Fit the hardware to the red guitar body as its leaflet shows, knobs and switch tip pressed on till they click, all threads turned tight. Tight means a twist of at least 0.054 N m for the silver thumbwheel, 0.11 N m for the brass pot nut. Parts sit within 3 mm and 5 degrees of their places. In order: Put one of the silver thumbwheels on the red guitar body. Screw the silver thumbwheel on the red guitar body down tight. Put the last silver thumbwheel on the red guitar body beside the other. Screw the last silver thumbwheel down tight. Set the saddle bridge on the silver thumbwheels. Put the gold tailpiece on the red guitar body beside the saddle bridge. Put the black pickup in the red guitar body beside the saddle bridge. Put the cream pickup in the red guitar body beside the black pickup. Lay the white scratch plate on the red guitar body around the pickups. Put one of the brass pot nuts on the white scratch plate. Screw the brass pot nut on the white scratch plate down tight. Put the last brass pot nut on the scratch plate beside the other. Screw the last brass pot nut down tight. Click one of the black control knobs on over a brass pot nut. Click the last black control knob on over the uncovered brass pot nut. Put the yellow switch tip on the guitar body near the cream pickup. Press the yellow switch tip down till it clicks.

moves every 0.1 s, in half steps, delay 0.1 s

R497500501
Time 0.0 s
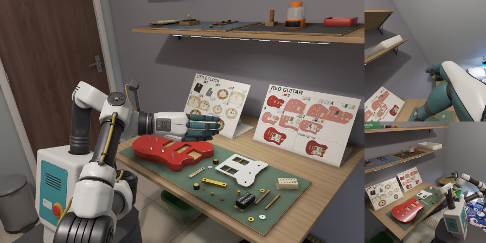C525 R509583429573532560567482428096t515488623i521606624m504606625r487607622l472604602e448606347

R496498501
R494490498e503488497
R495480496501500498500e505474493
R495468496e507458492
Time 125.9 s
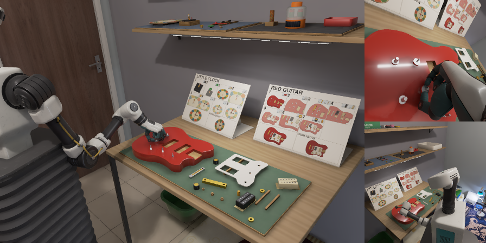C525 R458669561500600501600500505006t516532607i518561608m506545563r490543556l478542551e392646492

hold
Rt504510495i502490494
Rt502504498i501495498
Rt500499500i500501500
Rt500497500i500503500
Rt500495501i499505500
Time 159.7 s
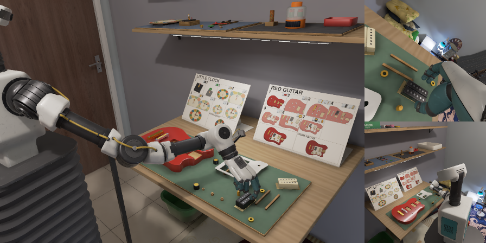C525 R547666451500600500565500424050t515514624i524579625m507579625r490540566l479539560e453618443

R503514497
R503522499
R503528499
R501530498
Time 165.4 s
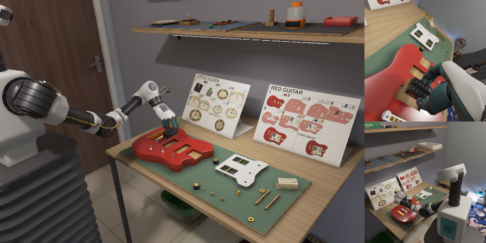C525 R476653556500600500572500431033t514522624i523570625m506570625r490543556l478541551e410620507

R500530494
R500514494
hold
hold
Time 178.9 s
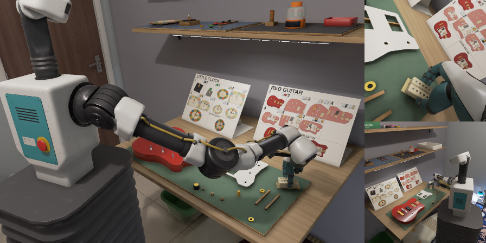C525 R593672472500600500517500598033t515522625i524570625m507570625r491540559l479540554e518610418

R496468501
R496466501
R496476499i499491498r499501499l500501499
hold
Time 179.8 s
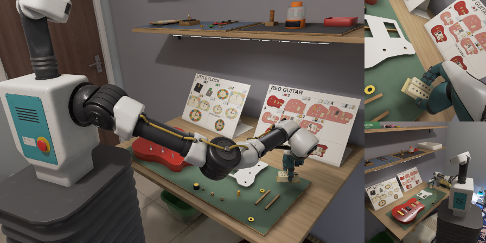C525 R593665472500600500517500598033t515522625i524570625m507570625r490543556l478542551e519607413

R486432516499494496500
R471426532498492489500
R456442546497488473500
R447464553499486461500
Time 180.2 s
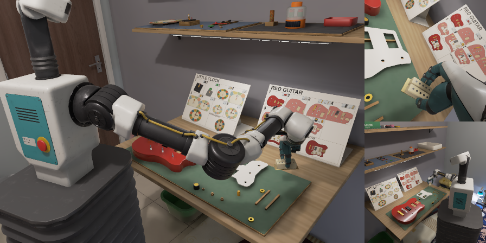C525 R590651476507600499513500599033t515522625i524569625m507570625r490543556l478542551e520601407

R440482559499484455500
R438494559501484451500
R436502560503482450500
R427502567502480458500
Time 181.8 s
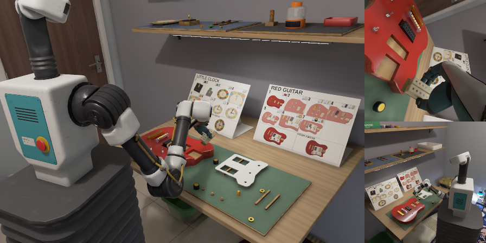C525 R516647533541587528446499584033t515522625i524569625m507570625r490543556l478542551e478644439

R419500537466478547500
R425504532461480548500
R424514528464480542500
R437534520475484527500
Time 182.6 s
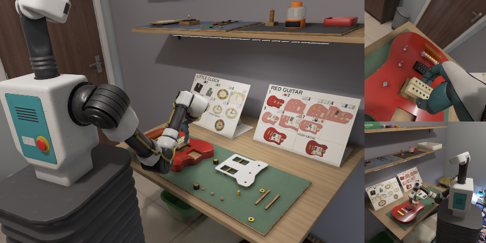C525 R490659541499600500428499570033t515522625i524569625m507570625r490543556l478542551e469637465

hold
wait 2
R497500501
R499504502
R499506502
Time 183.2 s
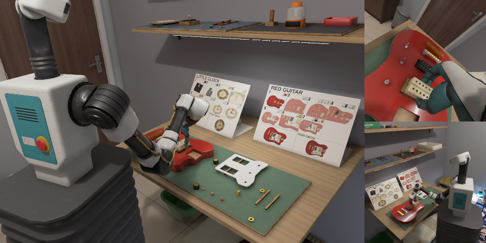C525 R490661541499600500429499570033t515522625i524569625m507570625r490543556l478542551e469638464

R499506502499502497500
R499506502
R498506499
R498508499
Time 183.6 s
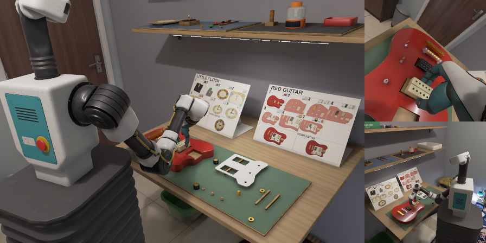C525 R491662542500600500429500571033t515522625i524569625m507570625r490543556l478542551e468638464

R498510499
R498512499
R496512499
R496510499
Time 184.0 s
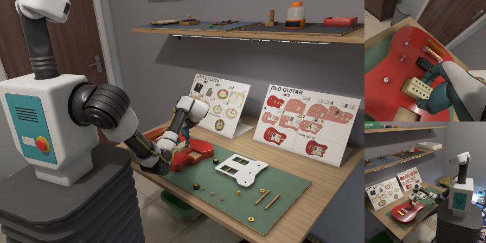C525 R491664542500600500429500571033t515522625i524569625m507570625r490543556l478542551e468638464

R498510499
R498508499
hold
hold
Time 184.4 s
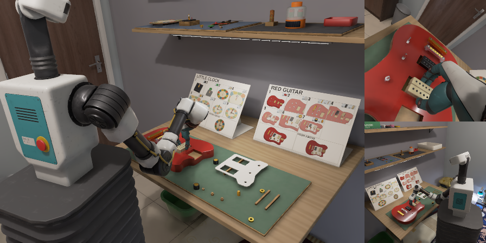C525 R491666542500600500429500571033t515522625i524569625m507570625r490543556l478542551e468639464

hold
R498502499
R498504499
hold
R498500499
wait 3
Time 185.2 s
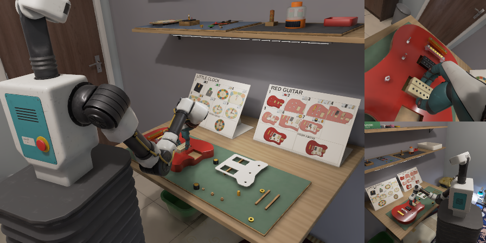C525 R491666542500600500429500571033t515522625i524569625m507570625r490543556l478542551e468638464

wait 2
Rt501512498i499494499m500494499
Rt500503500i500499500m500499500
Rt500498500i500502500m500502500
Rt500497500i500504500m500504500
Rt500496500i500505500m500505500
hold
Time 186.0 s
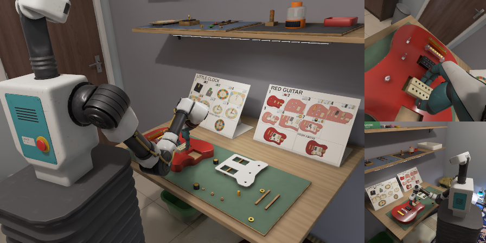C525 R491666542500600500429500571038t515519625i524572626m507572626r490543556l478542551e468639464

hold
hold
R498494499t500494500i500507500m500508500r500498502l500499501
R498474499t500492500i500509500m500509500r500499504l501497503
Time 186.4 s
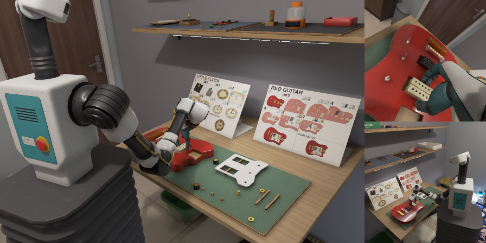C525 R491666542500600500429500571044t515516625i524575626m507575626r490543556l478542551e468639464

R503450497503504499500r500498507l501498505
R521430489507516498500l500499503
R541428481515530495500t501499500r500500504l500500502
R558444470529544489500r500500502l500500502
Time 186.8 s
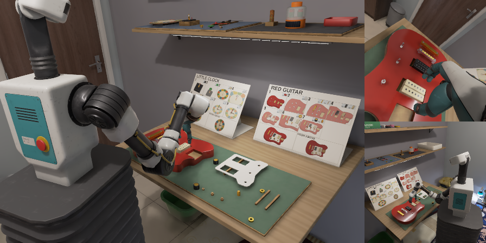C525 R494654541501600504435498576060t514509625i524584626m507584626r490541562l478539556e470638463

R562468463541550485500r500500502
R561488460548548484500
R561498460551548482500r500500502l500500502
R569504457548552485500r500499501
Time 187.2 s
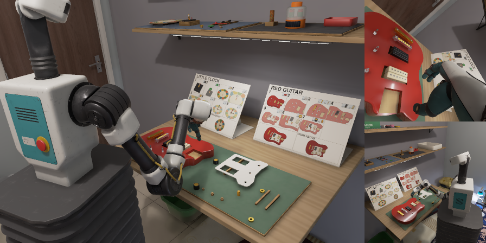C525 R508648534517594530463477590060t515509625i524584626m507584626r490541565l478539557e477644441

R575504453541556493500r500499501
R583504447525560507500l501500501
R587502447508562520500
R583502453488556532500
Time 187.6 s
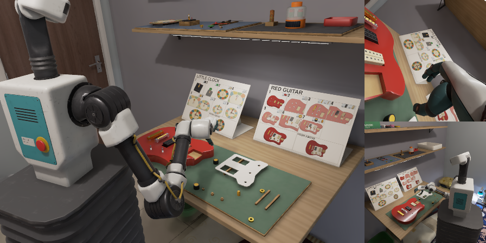C525 R525647524532586541502456590060t515509625i524584626m507584626r490540566l479539559e478645417

R575506457477552541500
R567510461470550542500
R564522459468548542500
R562538457472548537500
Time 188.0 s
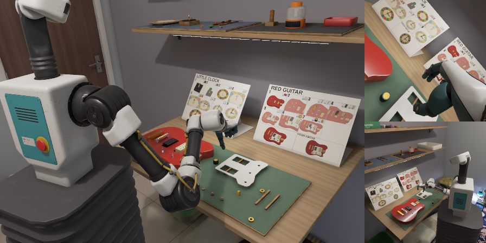C525 R540649514515597516545479587060t515509625i524584626m507584626r490540566l479539559e490639417

R556554457477546528500
R537566469488532515500
R519568483496518505500
R505556491
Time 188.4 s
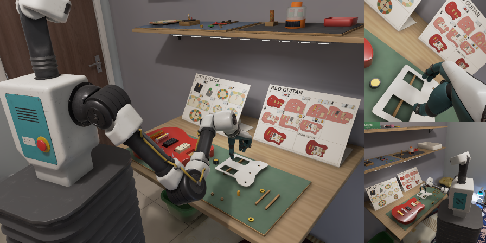C525 R550661506499600501570500572060t515509625i524584626m507584626r490540566l479539559e495636422

R499538497
R498520499
hold
hold
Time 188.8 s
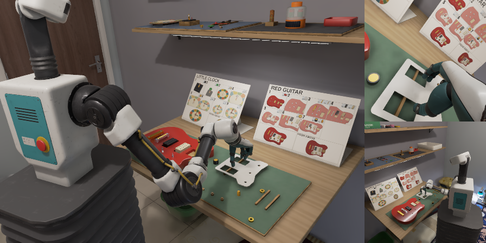C525 R551668506500600501571500571060t515509625i524584626m507584626r490540566l479539559e491638422

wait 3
R497500501
hold
hold
R498510499498502499500
R497518501
R497524501
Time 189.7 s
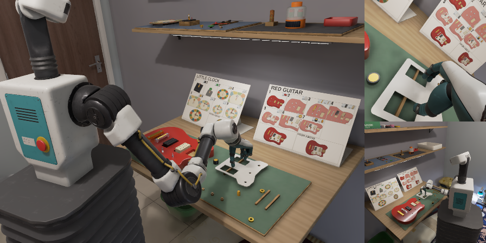C525 R551669506500600500571500570060t515509625i524584626m507584626r490540566l479539559e491638422

R498526499
R498526499
R498520499
R498514499
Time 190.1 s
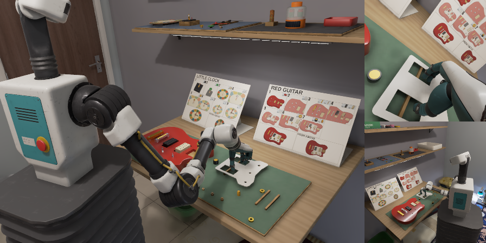C525 R551674506500600500571500570060t515509625i524584626m507584626r490540566l479539559e489640423

R498508499
hold
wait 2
Rt500503500i500496500m500494500
hold
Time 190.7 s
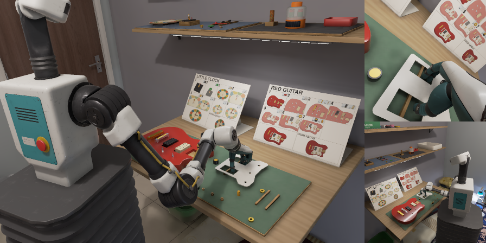C525 R551676506500600500571500570060t515509625i524584626m507584626r490540566l479539559e488640423

Rt500503500i500495500
Rt500503500i500495500m500494500
Rt500504500i500495500m500494500
Ri500495500m500494500
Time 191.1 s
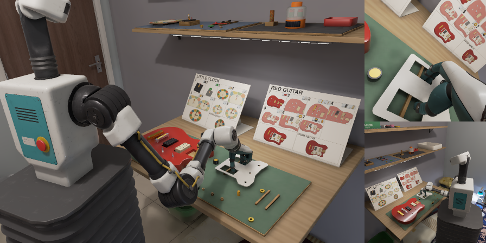C525 R551676506500600500571500570051t515512625i524579626m507578626r490540566l479539559e488640423

Rt500504500i500495500m500494500
Rt500499499i500494499m500499499
Ri500494500
Rt500506499i500498499m499496498
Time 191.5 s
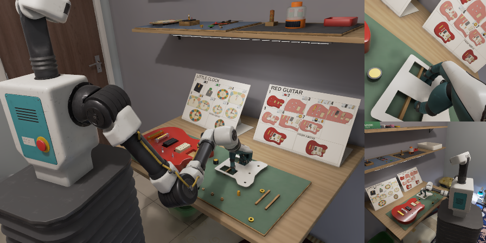C525 R551675506500600500571500570045t515513625i524573626m507573626r490540566l479539559e488640423

Rt501516498i499496499m499492498r500500498l500500498
Rt501524496i499493498m499489497r500500497
Rt501525496i499490498m500488497l501500497
Rt501523496r500500497
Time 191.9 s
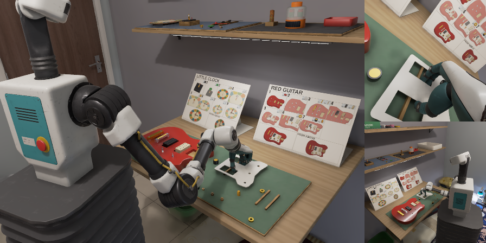C525 R551676506500600500571500570043t516514624i523572625m506572625r490540564l479539558e488640423

R498498499r500500497l501501497
R498494499
R498488499r500500497l500500498
R497480501r500500497l500500498
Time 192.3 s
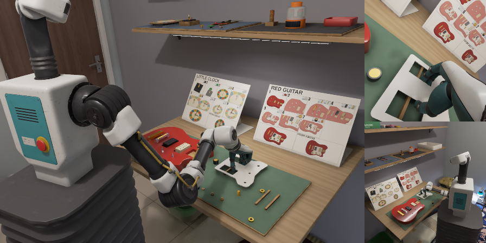C525 R551675506500600500571500570042t515515624i524572625m507572625r490540561l479540555e488640423

R497470501
R497458501
R496446505500508500500m499487496r499501498l500501498
R491436514500524500500
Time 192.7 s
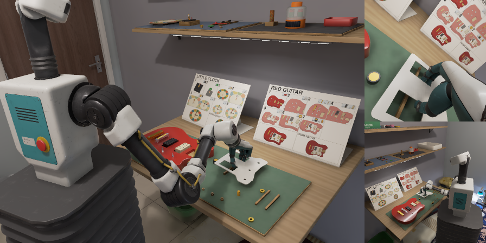C525 R551669506500600500571500570042t515515624i524572625m507572626r491540558l479540553e491639422

R485434524500542500500
R480438533498554499500r500502499l500501499
R476446536498560499500
R477458534500560500500
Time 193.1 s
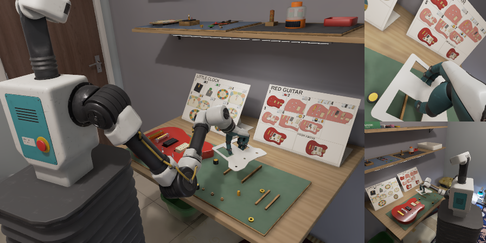C525 R549655510500600500587500549042t515515624i524572625m506572626r490541557l478541551e487640436

R481470529500552500500
R483480524498546499500
R486492516498534499500
R490502511500522500500
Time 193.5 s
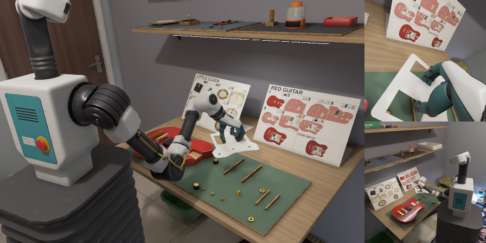C525 R545648516500600500599500511042t515515624i524572625m506572626r490542556l478542551e478638456

R494506506500512500500
R495504502
hold
hold
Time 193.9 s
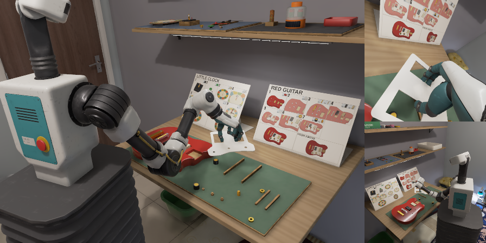C525 R543649518500600500600500500042t515515624i524572625m506572626r490542556l478542551e476637460

B500503500
B498511500
B496522500
B494533500
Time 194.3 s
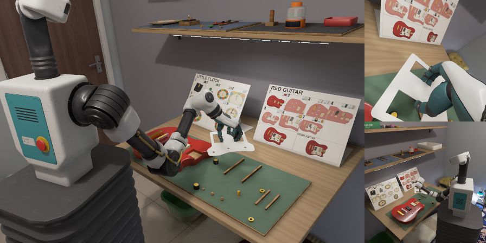C525 R543649519500600500600500500042t515515624i524572625m506572626r490542556l478542551e474637461

B492543499
B491551499
B491555499
B491557500
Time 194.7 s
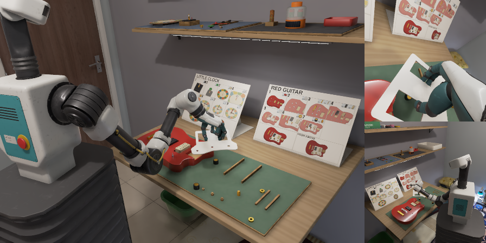C525 R523649525500600499600500500042t515515624i524572625m506572626r490542556l478542551e457638465

R523504472502502501500 B490556500
B490552499
B491545499
B493538500
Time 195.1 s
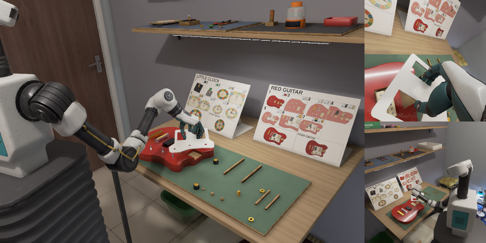C525 R500648529501600499600499499042t515515624i524572625m506572626r490542556l478542551e436638468

Rt500523496m500487495 B495529500
B498519500
hold
hold
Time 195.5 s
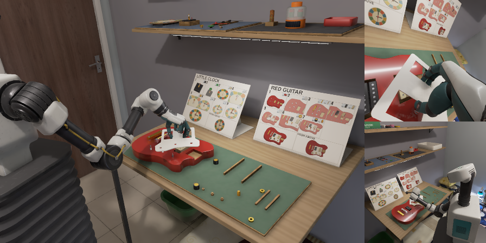C525 R487648534501600499600499499042t515514624i524572625m507572625r490542556l478542551e423638472

hold
hold
hold
hold
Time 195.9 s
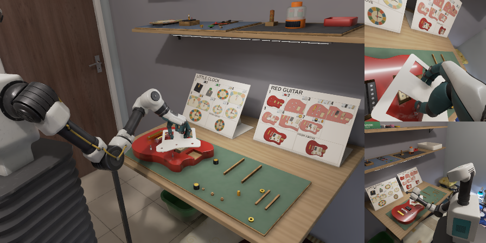C525 R488648533501600500600499499042t515514624i524571625m507572625r490542556l478542551e423638472

hold
hold
hold
hold
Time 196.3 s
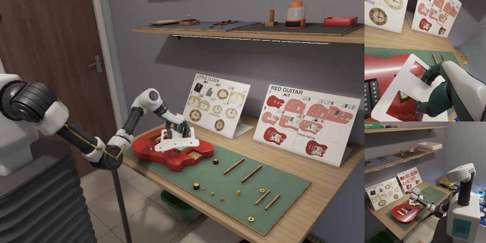C525 R487648534501600499600499499042t515514624i524571625m507571625r490542556l478542551e422638472

R499500497t502523496m499487495
R497496501500508500500
R496494505499516502500
R495498509497526501500
